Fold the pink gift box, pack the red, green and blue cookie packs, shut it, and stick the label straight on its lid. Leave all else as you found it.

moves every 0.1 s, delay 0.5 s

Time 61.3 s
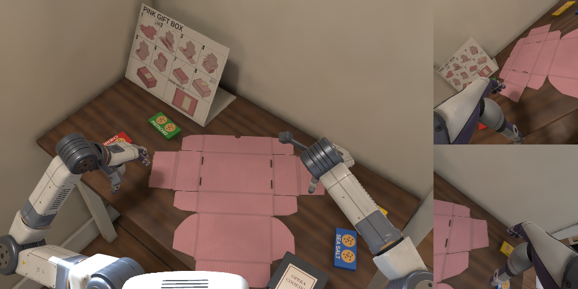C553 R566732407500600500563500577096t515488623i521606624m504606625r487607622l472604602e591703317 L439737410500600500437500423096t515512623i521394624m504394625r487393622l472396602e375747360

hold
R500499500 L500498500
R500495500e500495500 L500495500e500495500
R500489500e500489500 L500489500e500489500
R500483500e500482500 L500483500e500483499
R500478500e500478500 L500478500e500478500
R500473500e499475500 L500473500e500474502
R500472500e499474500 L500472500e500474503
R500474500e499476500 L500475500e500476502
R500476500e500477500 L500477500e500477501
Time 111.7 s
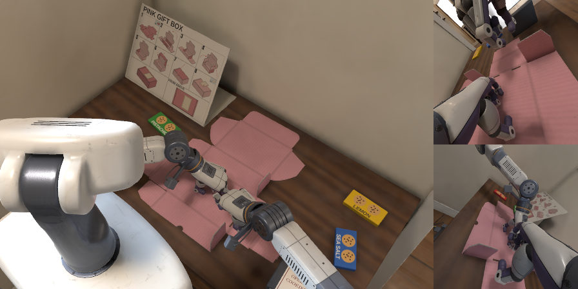C553 R507755387489598514441482578030t516515607i516578608m506544574r490540566l479539560e568708294 L493776417501600501404501529031t514484607i516421608m506456574r490460566l479461560e392721409

R542538501499506500500 Lt502502502
R526539501500505500500 Lt501502502
R513525502 Lt500502502
Lt500503502i500498501
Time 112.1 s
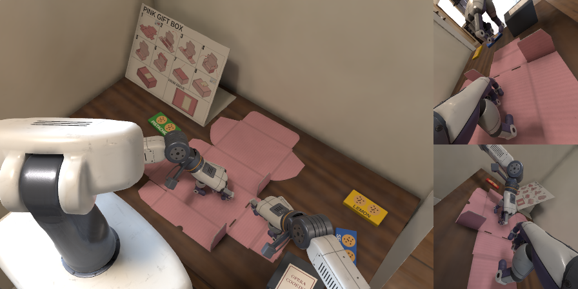C553 R530759384491598515447482583030t516516607i516578608m506544574r490540566l479539560e573702283 L493776417501600501404501529030t517484607i516422608m506456574r490460566l479461560e392721409

Lt499503502
hold
Lt498503502
Lt498504502
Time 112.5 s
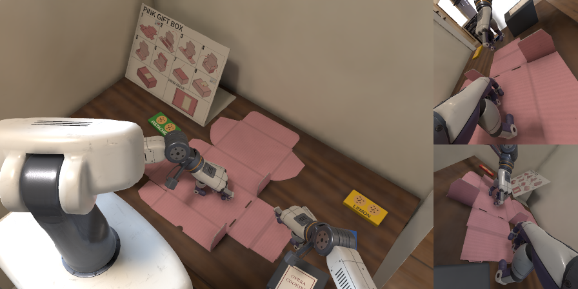C553 R544770384491598515452482586030t516516607i516578608m506544574r490540566l479539560e572703280 L493776417501600501404501529029t518483607i516422608m506456574r490460566l479461560e392721409

R500501501
Lt498504502
Lt498504502i499498502
Lt498504502
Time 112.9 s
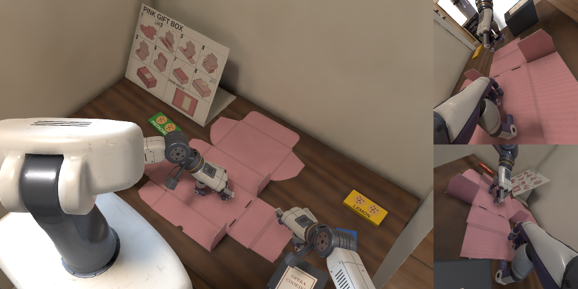C553 R545771384492598516453482586030t516516607i516578608m506544574r490540566l479539560e572704280 L493776417500600501404500528030t517483607i516422607m506456574r490460566l479461560e392722409

Lt498504502
hold
Lt497504502i499497502
R499503500499502500500
R496505499499504500500
R496511499
R499515501e498503501
R500515502
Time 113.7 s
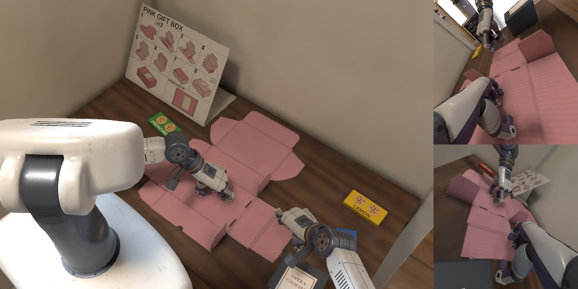C553 R544771384492598516453482586030t516516607i516578608m506544574r490540566l479539560e572704280 L493776416500600501404500528030t516484607i516422607m506456574r490460566l479461560e392722409

R500510504
R496505506
R494504507 Lt498505502
R494502507t501500500
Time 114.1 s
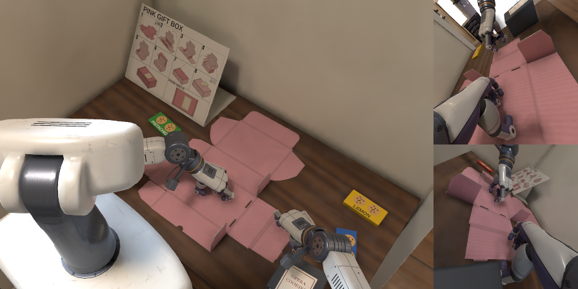C553 R543774383492598516456483588030t516516607i516578608m506544574r490540566l479539560e572705280 L493776416500600501404500528030t515484607i516422608m506456574r490460566l479461560e392722409

R495500506
R496497505
R496494505 Li499496501
R495489506t503502499
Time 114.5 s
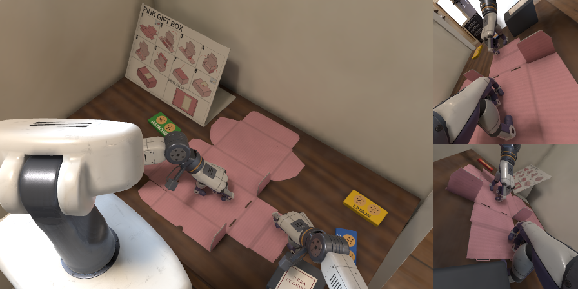C553 R542776384493598516456483588030t515516607i516578608m506544574r490540566l479539560e571706281 L493776416500600501404500528030t515484607i516422608m506456574r490460566l479461560e392722409

R493485508t503503499
R490481510t504504498
R487479513
R484479515t505505498 Lt499503501
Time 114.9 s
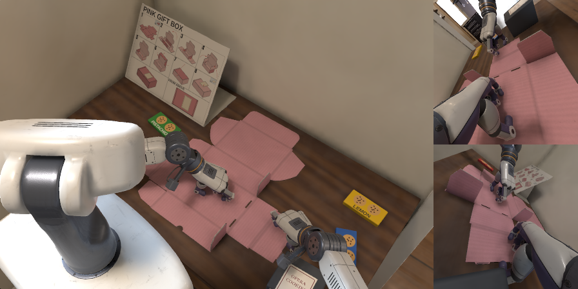C553 R542775384493599515455483588032t514514608i516578608m506544574r490540566l479539560e571706282 L494776416500600501404500528031t515485607i516422608m506456574r490460566l479461560e392722409

R483482515
R492487508t505505498
R504495498 Lt500502502
R516511489500501501500 Lt501501502
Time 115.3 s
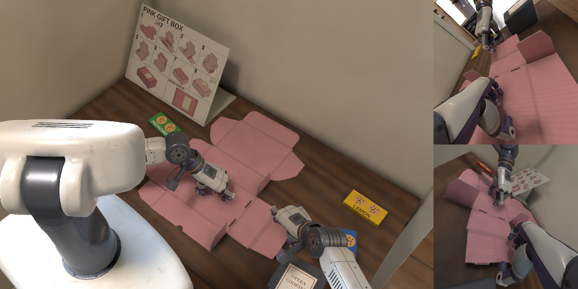C553 R540769385493599515455483588033t514513608i516578608m506544574r490540566l479539560e572704282 L494776416500600502404499528032t514486607i516421607m506456574r490460566l479461560e392722409

R522524485t499498501 Li500498502
R518535489t497497501 Lt501502502i500499502
R508535497e495509500
R491524510 Lt501502502i499500502
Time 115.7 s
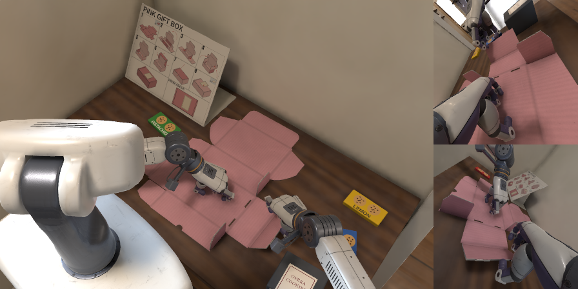C553 R537762388492599515455483588028t518518606i516578608m506544574r490540566l479539560e573702284 L493776416500600501404499528032t513486607i516421607m506456574r490460566l479461560e392722409

R479510519
R477494522 Lt502501502
R477483521 Li500500502
R475479522
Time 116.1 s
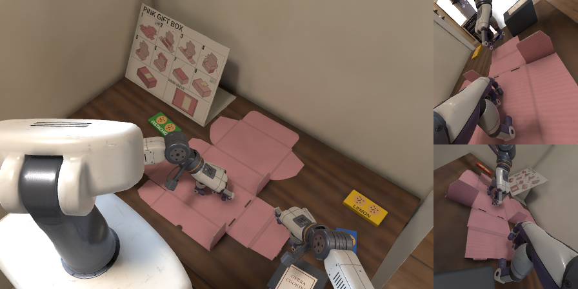C553 R543771383492598516456482588029t517517607i516578608m506544574r490540566l479539560e573703279 L493776416500600501404500529032t514485607i516420607m506456574r490460566l479461560e392722409

R473480523t505506499
R474481521t507507498 Lt503499501
R475480519
R473478521t509508498 Li499495502
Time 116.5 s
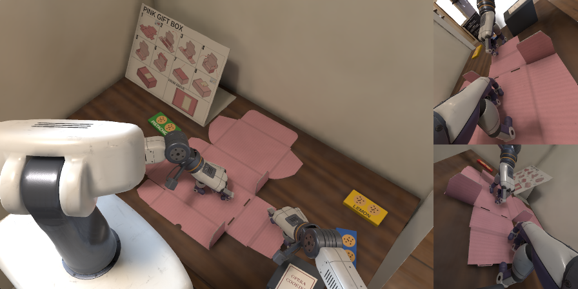C553 R539773387493599515456483588034t512512608i516578608m506544574r490540566l479539560e571706283 L493776417500600502404499528032t513486608i516422608m506456574r490460566l479461560e392721409

R478471522 Li499495502
R475470523t502502499 Li499495502
R471475526t501502499 Lt504501502
R467485530
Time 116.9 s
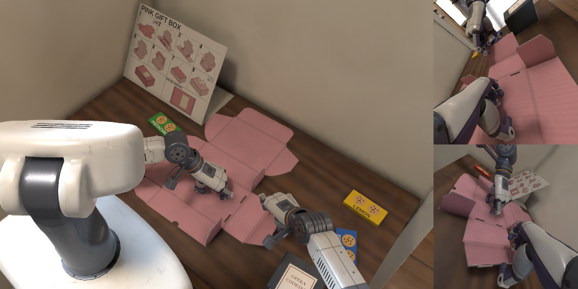C553 R531764392493599515456483588031t514515607i516578608m506544574r490540566l479539560e571705288 L493776417500600502404499528030t513485607i516424607m506456574r490460566l479461560e392721409

R468491530 Li499494502
R475488524r500498500e491499526
R485481516t502504498
R493470510l501499502 Lt505501502i499494502
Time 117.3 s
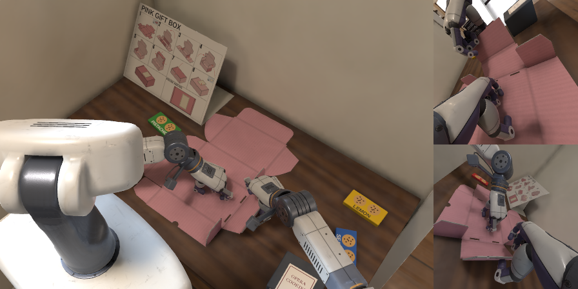C553 R522754400493599515455483588030t517516607i516578608m506544574r490541567l479539560e570705296 L493776417500600502404500529029t513484607i516423607m506456574r490460566l479461560e391721409

R495462508
R497476504t500501499l501500500
Rt499499500l500500499
Rt498497501
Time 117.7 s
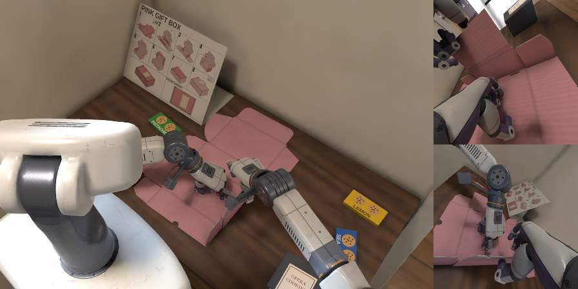C553 R511747408494599515455484588030t517516608i516578608m506544574r490541566l479539559e566705308 L493776417500600501404500529029t513484607i516422607m506456574r490460566l479461560e391721409

Lt505502503i498494503
Rr500501500
hold
hold
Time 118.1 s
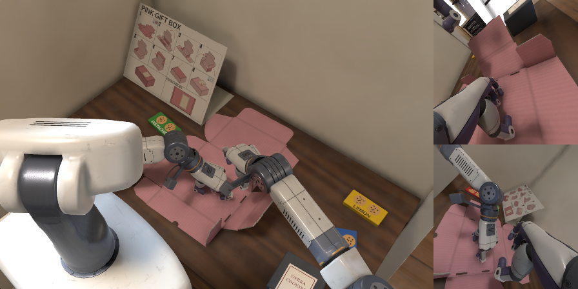C553 R508736410492598516456483588027t518519606i516578608m506544574r490540566l479539560e566701312 L493776417500600502404500529030t513484607i516422607m506456574r490460566l479461560e391721409

R503502502
hold
R503502502
hold
Lt506502502
hold
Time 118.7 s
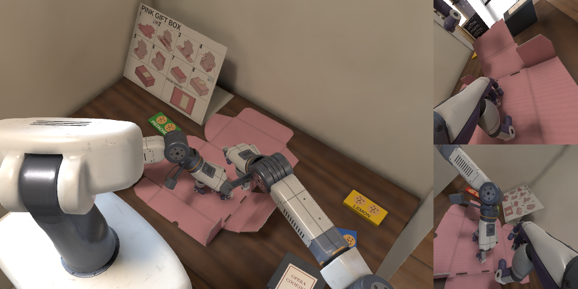C553 R509736410492598516456483588030t516516607i516578608m506544574r490540566l479539559e566701312 L493776417500600502404500529030t513484607i516422607m506456574r490460566l479461560e391721409

L501505498498500500500
L505486502
L506469511498498499500
L504457525499497497500t501500500i499500500
R492507502499499499500 L496465537499496496500t498499498i501504498
R478522506497498498500 L490479547499497495500t497498498i501505498
R469538510495497497500 L487492553499496496500
R470548512494497497500 L486497555499496496500
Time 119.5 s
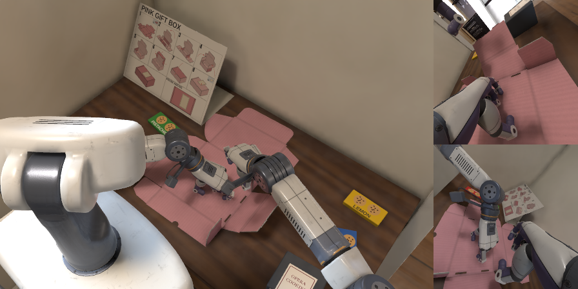C553 R509736411492598515456483588030t516516607i516578608m506544574r490540566l479539559e566701312 L494774417500600500404500529035t519486609i515417610m506456574r490460566l479461560e392721410

R477552511494497497500 L485498555499496496500
R483554508495497497500 L484498554499497496500
R489555505495497497500 L482501553499497496500
R494557504495497497500 L479505551499496496500
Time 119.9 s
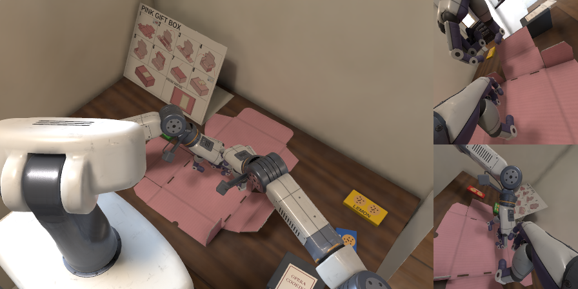C553 R505741412493599513454485588030t516516607i516578608m506544574r490540566l479539559e564702315 L492762432505600499403505525031t517485607i516420608m506456574r490460566l479461560e391716415

R497548502496497497500 L480516543500496496500
R498533501e489506505 L484531531500496496500
R500518500 L491534517500497497500
R500513500500500500500 L496522507
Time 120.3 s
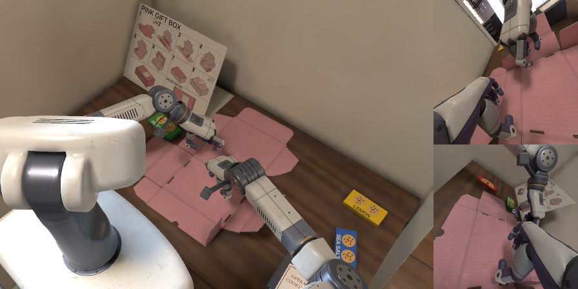C553 R496761416497600505450494587030t516516607i516578608m506544574r490540566l479539559e555709322 L487761452510599498403511520031t516484607i516421608m506456574r490460566l479461560e390712418

R501514499
L500502501500500500500
Rt500499500
Rt500498501
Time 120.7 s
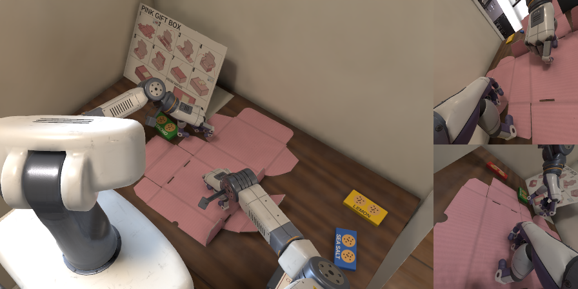C553 R495776416500600500447500585030t516516607i516578607m506544574r490540566l479539559e548713325 L480768468516599497403516515031t516484607i516421608m506456574r490460566l479461560e393713418

hold
hold
hold
L500503503
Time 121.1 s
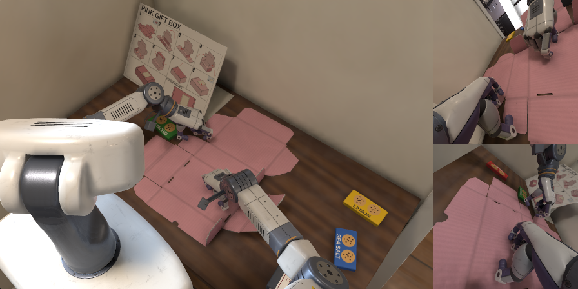C553 R495777416500600501447500585029t516517607i516579607m506544574r490540566l479539559e547713326 L479771468517598498403517514031t516484607i516421608m506456574r490460566l479461560e395715417

Rt500498501 L500503504
hold
Ri499500501
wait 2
R502505499 L496503503500494500500
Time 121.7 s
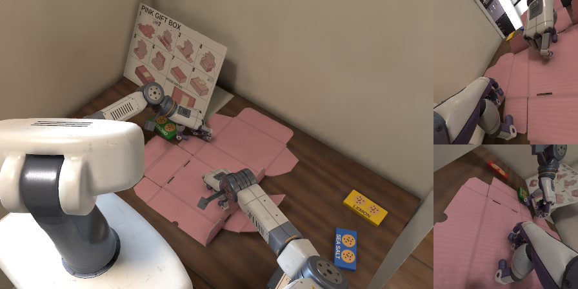C553 R495777416501600500447500585030t516516607i516578607m506544574r490540566l479539559e547713326 L479771468517598498403517514031t516484607i516421608m506456574r490460566l479461560e395715417

R502498499 L491504505500488501500
R502497499t500498501 L486504506500484501500
R501497499 L487502504500484501500
Rt500500499 L490505501500489501500
Rt500501499i500500499 L494508500
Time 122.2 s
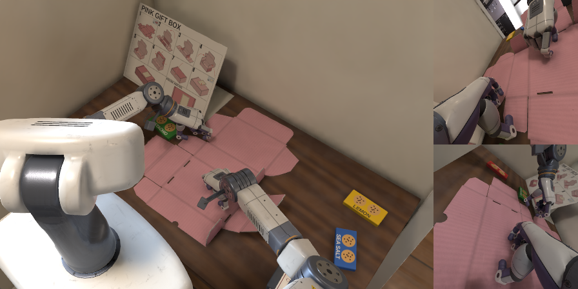C553 R495776416501600500447500585030t516516607i516578607m506544574r490540566l479539559e547713327 L479771468517598498403517514031t516484607i516421608m506456574r490460566l479461560e395715417

L498510501
L500510500
L502506498
L504505494
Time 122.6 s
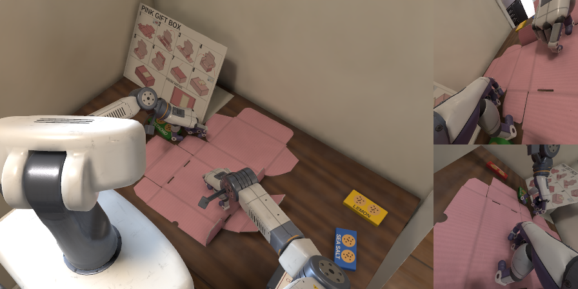C553 R495776416500600500447500585032t516514608i516578608m506544574r490540566l479539559e548713326 L475773470516599500401516497031t516484607i516421608m506456574r490460566l479461560e388715415

L508505491t500501500
L510505490
R501505500 L510505489
R500510500 L509505489
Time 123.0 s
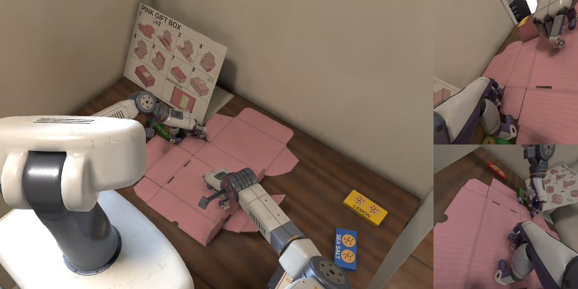C553 R495775416500600500447500585031t516515607i516578607m506544574r490540566l479539559e548713326 L473775471516599501402516493030t516484607i516421608m506456574r490460566l479461560e387715414

R500513500 L506505491
R500515500 Lt503502501
R500516500
Lt504502501
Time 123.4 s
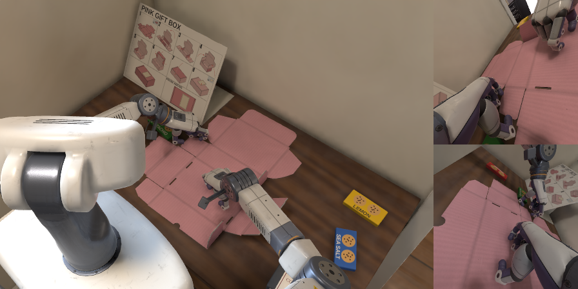C553 R495776416500600500447500585031t516515607i516578607m506544574r490540566l479539559e548713326 L476775468515599502401516493030t514484607i516421608m506456574r490460566l479461560e387716413

Lt504501500
Lt504501500
Lt504501500
R500517501i500500501 L500504503499503500500
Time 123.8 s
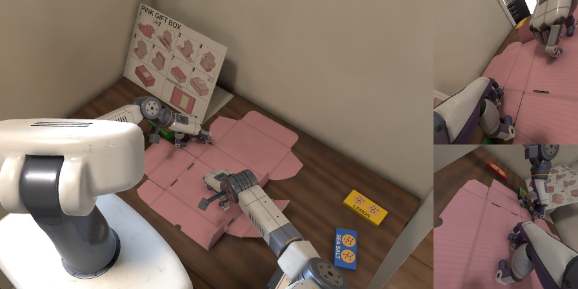C553 R495776416500600501447499585030t515515607i516578607m506544574r490540566l479539559e547713326 L478775465515599502401515493030t514484607i516421608m506456574r490460566l479461560e388716413

R500518501 L501500507499509499500t504501500
R500519501t501500501 L502496511499514499500
L502493513499517498500t501501500
L502497511499514499500t498500500
L501508508499508499500t497500500
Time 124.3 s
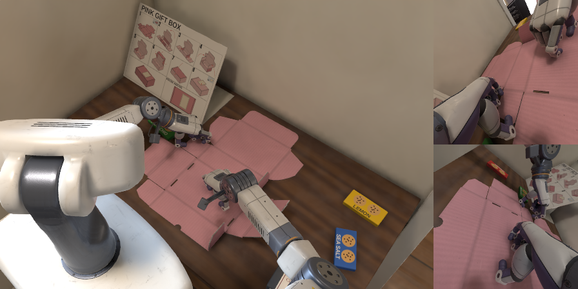C553 R495777416501600500448500585030t515516607i516578607m506544574r490540566l479539559e547713326 L478775465515599502401515493031t515484607i516421608m506456574r490460566l479461560e388716413

L502515504
L502514502
Rt501501500i499501501 L503508501500500500500
L506507498t499499500
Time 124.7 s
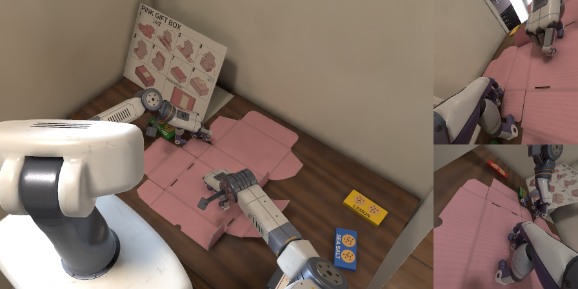C553 R495776416501600500448500585030t516515607i516578607m506544574r490540566l479539559e547713326 L478773468516599499402516508031t519485607i516421608m506456574r490460566l479461560e393716416

L508507497
L509508496
L506507498t501500500
Ri499501501 L504505500
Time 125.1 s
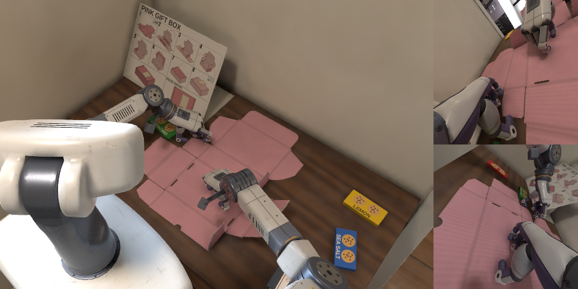C553 R495776416501600500447500585030t516515607i516578607m506544574r490540566l479539559e547713326 L478775469517598497403518515031t516485607i516421608m506456574r490460566l479461560e397716417

L502502501t502500500
L502500501
L501496501t502500500
Ri499502501 L502492502t500501500
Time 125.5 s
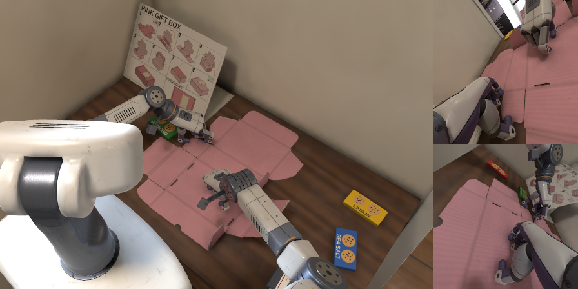C553 R495776416501600500447500585030t516515607i516578607m506544574r490540566l479539559e547713326 L480775468517598498403517515030t515484607i516421608m506456574r490460566l479461560e397716416

L504488501
L507485499t499500500
L509484496
L511484494
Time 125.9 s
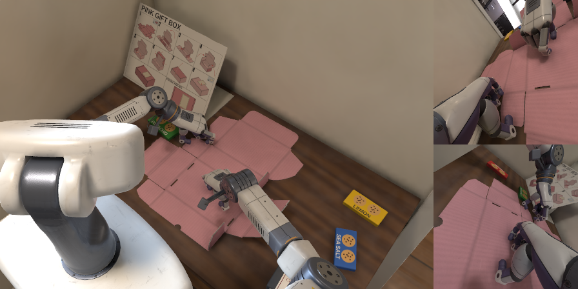C553 R495777416501600500447500585030t516515607i516578607m506544574r490540566l479539559e547713326 L481775466517599498403517515030t516484607i516421608m506456574r490460566l479461560e397717416

L514486492e497495504
L518488490
L519494488
L521498487
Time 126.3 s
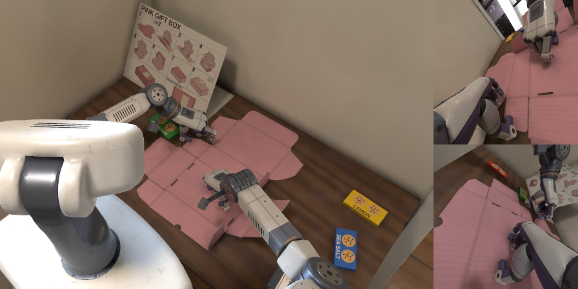C553 R495777416501600500447500585030t516515607i516578607m506544574r490540566l479539559e547713326 L482769466517598498403518515031t516485607i516421608m506456574r490460566l479461560e395715417

L521503487
L521508487
L520512487
L520514486
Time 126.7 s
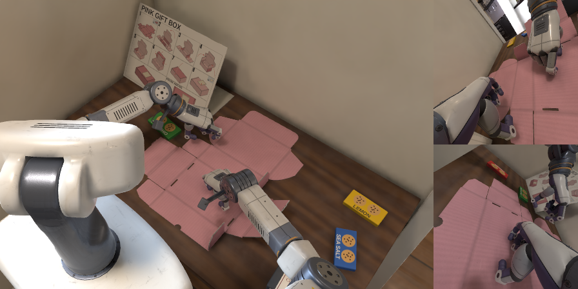C553 R495777416501600500447500585030t516516607i516578607m506544574r490540566l479539559e547713326 L487763461517598498403517515031t516484607i516421608m506456574r490460566l479461560e394714418

L519516488
L517520489
Ri499502502 L514522493
L510523496
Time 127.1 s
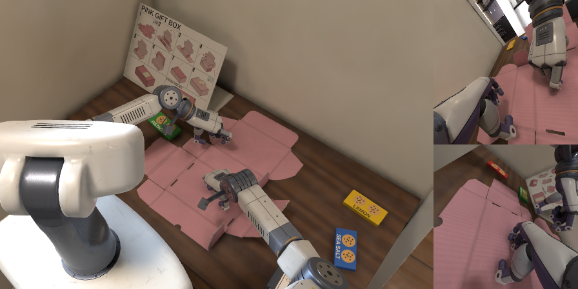C553 R495777416501600500447500585030t516516607i516578607m506544574r490540566l479539559e547713326 L495762455517598498403517515031t516484607i516421608m506456574r490460566l479461560e397715418

L506519498
L503512501
hold
hold
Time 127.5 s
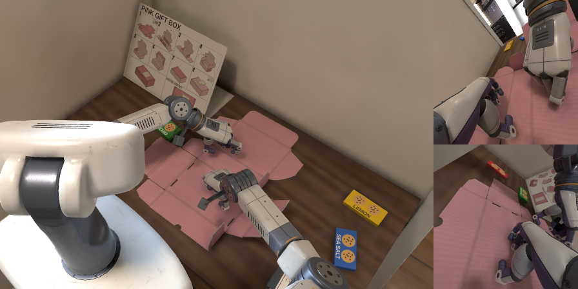C553 R495777416501600500447500585030t516516607i516578607m506544574r490540566l479539559e547713326 L502767449517598498403517515031t516484607i516421608m506456574r490460566l479461560e402719416

L500503503
Ri499503501 L500499503
L496481505500502500500
L491462508500505500500
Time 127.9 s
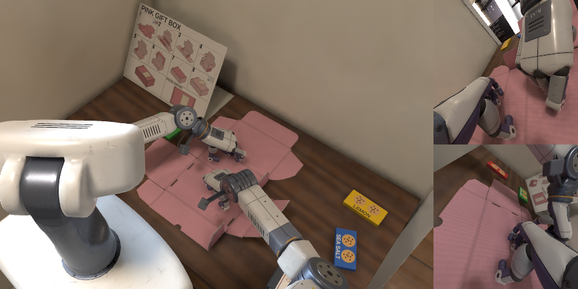C553 R495776416501600501447500585030t516515607i516578608m506544574r490540566l479539559e547713326 L505773447517598498403517515031t516484607i516421608m506456574r490460566l479461560e405721414

L478454512499507500500
L466461514499507500500
L453476516499507500500
L446490515499507500500
L442500509499507501500
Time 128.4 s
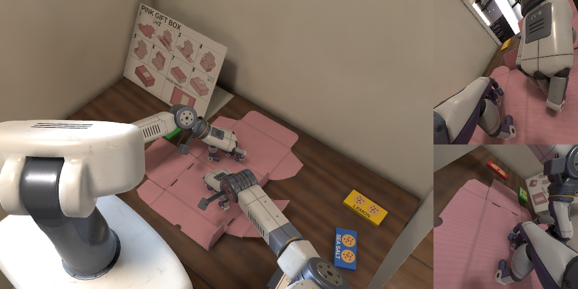C553 R495776416501600501447500585030t516516607i516578607m506544574r490540566l479539559e547713326 L504771447517598498403517516031t516484607i516421608m506456574r490460566l479461560e404720415

L442504502499507501500
L446508488499507501500
Ri499503502 L451512476499506500500e454480485
L456514467499506500500
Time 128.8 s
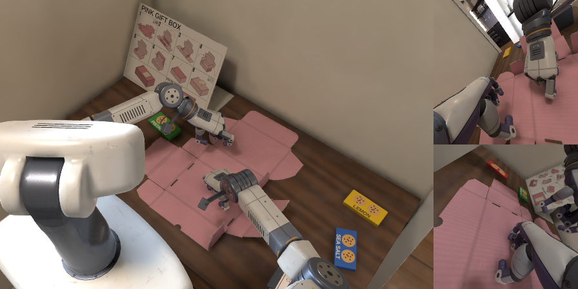C553 R495777416501600500447500585030t516516607i516578607m506544574r490540566l479539559e547713326 L493755451517598497405518524031t516484607i516421608m506456574r490460566l479461560e394713419

L457516463499506500500
L459516463499507500500
L461520463499507500500
L468531470499507501500
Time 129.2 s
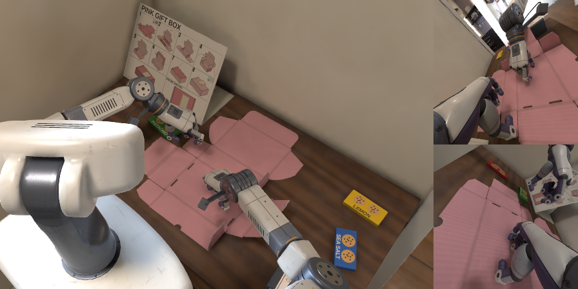C553 R495777416501600500447500585030t516516607i516578607m506544574r490540566l479539559e547713326 L471755450516599495407517533031t516484607i516421608m506456574r490460566l479461560e378707415

L477540478499506501500
Rt500500501 L488532489
L496517497499502500500
hold
